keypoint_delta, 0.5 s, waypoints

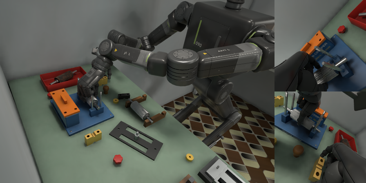R -115 508 754, 10 99 -13, -79 0 -61, 48, tips 15 4 124, 15 90 126, 6 43 74, -10 40 66, -21 39 60. L -138 491 571, 11 99 -13, 78 0 63, 20, tips 15 -22 124, 15 -70 125, 7 -45 63, -10 -43 56, -22 -42 51. Base. Camera 544, 9 60 80, 99 -14 0

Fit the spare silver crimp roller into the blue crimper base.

R500501500496501497503501503t500500500i500500500m500500499r500500500l500500500 L511506486468503515491502534t504471491i504528491m500500500r500500500l500500500 B500500500
